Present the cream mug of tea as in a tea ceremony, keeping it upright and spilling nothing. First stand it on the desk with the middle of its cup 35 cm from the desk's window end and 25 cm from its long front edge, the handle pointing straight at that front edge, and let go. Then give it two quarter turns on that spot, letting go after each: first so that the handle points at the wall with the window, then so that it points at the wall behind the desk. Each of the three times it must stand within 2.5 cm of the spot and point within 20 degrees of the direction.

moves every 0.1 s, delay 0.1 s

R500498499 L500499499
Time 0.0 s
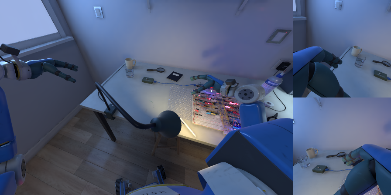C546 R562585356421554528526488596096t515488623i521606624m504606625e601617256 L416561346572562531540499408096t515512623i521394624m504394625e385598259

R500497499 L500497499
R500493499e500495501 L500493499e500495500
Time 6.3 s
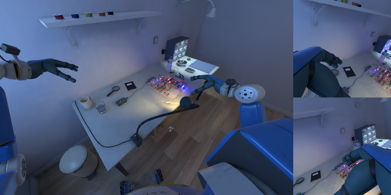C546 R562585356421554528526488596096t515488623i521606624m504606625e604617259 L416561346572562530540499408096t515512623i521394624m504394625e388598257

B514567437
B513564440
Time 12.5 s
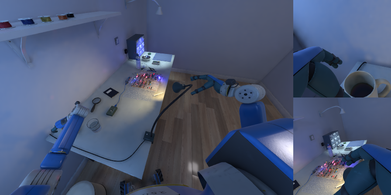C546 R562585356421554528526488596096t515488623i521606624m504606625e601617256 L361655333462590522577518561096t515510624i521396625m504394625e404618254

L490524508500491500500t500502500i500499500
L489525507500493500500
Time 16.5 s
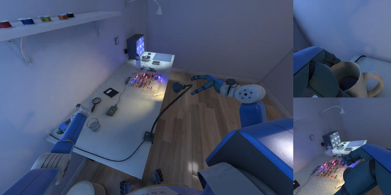C546 R562585356421554528526488596096t515488623i521606624m504606625e601617256 L355669337460590518570517570074t515499625i521407627m504413625e409612266

L500484499
L501468500500504500500
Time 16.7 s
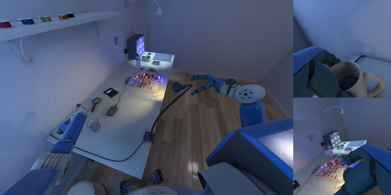C546 R562585356421554528526488596096t515488623i521606624m504606625e601617256 L355668337460590518570517570074t515499625i521407627m504413625e409613266

L503456500500508500500e484503482
L508451500500514500500
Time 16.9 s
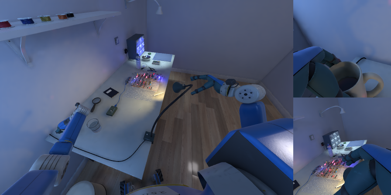C546 R562585356421554528526488596096t515488623i521606624m504606625e601617255 L356664337460590518571517569074t514499625i521407627m504412625e408613264

L513454500500518500500
L520461503500521500500
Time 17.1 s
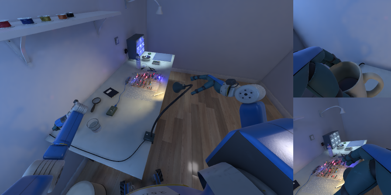C546 R562585356421554528526488596096t515488623i521606624m504606625e601617255 L357653338463590523578517560074t514499625i521407627m504412625e403615257

L525467505501521500500
L530473507501521500500t503475500m501511499
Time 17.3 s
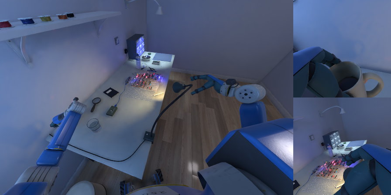C546 R562585356421554528526488596096t515488623i521606624m504606625e601617256 L360647338465590526584517551074t514499625i521407627m504412625e402615255

L532477507500521500500
L535483508500521500500e495501489
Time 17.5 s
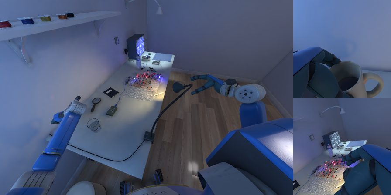C546 R562585356421554528526488596096t515488623i521606624m504606625e601617256 L366642340469590532591517539074t514499625i521407627m504412625e401616251

L535486508500521500500e495500491
L537490509501521500500e496501492
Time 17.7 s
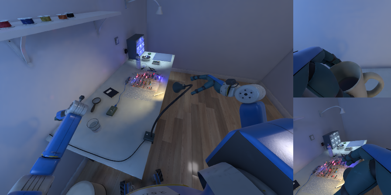C546 R562585356421554528526488596096t515488623i521606624m504606625e601617256 L372639342474590535595517526074t515499625i521407627m504413625e400617249

L537492509500521500500e498502493
L537493509500521500500e499501494
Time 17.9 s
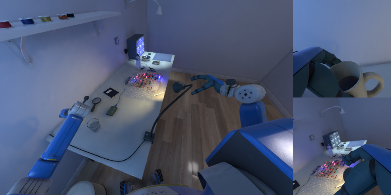C546 R562585356421554528526488596096t515488623i521606624m504606625e601617255 L380638344479590539598518512074t515499625i521407627m504413625e399617247

L537495509500521500500e499500495
L537497509501521499500e498500495
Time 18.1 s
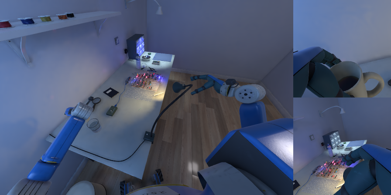C546 R562585356421554528526488596096t515488623i521606624m504606625e601617255 L387637346485590541598518498074t515499625i521407627m504413625e399617246

L537497509501521499500e498500497
L538497509500522500500e498500499
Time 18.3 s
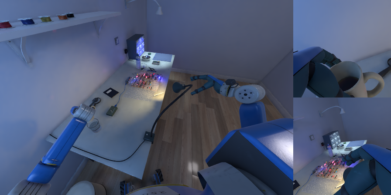C546 R562585356421554528526488596096t515488623i521606624m504606625e601617255 L395637348491590543597518484074t515499625i521407627m504413625e398617245

L537497510500521500500e498499501
L537497510500521500500e497498502
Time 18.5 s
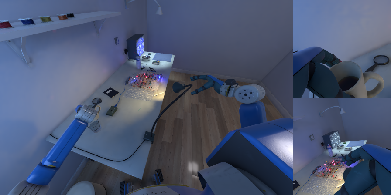C546 R562585356421554528526488596096t515488623i521606624m504606625e601617255 L402637350497590544594517470074t515499625i521407627m504413625e398617245

L536497510501521499500e497496503
L537497509501522499500e497496504
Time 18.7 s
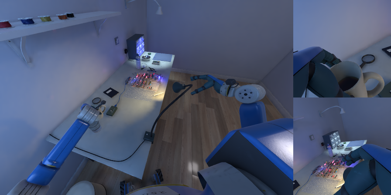C546 R562585356421554528526488596096t515488623i521606624m504606625e601617256 L410637353503590544589518457074t515499625i521407627m504413625e397617245

L537497509501521499500e498496506
L537498510500521500500e498495508
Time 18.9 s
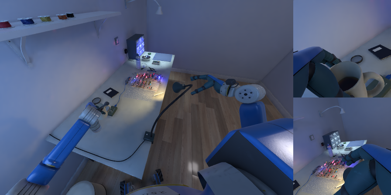C546 R562585356421554528526488596096t515488623i521606624m504606625e601617255 L417637355510590543581517444074t515499625i521407627m504413625e397616246

L537500510500521500500e499494510
L536503510500522500500e499494510
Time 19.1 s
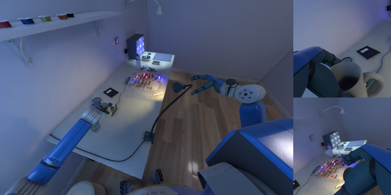C546 R562585356421554528526488596096t515488623i521606624m504606625e601617256 L425637357516590541573517433074t515499625i521407627m504413625e397615247

L536505510500521499500e499495511
L535507510501521499500e500494512
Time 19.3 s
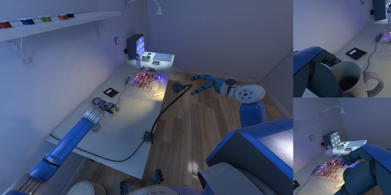C546 R562585356421554528526488596096t515488623i521606624m504606625e601617255 L432638359521590538562517424074t515499625i521407627m504413625e396615249

L534510510501521499500
L532515509500522500500
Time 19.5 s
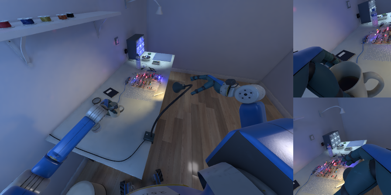C546 R562585356421554528526488596096t515488623i521606624m504606625e601617255 L440640361527590535551517416074t515499625i521407627m504413625e396613251

L529520508500521500500
L525526507500521499500
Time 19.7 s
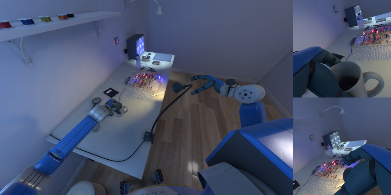C546 R562585356421554528526488596096t515488623i521606624m504606625e601617255 L446643363532590530537517409074t515499625i521407627m504413625e397612254

L521531506500520499500
L513535504500516499500t502474499i499509501
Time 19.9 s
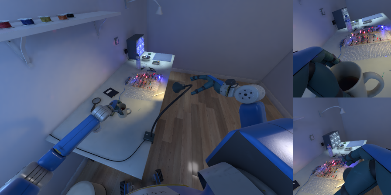C546 R562586356421554528526488596096t515488623i521606624m504606625e601617255 L453650365537590524521517404074t515499625i521407627m504413625e397610258

L508536502501511500500
L503531500501506500500
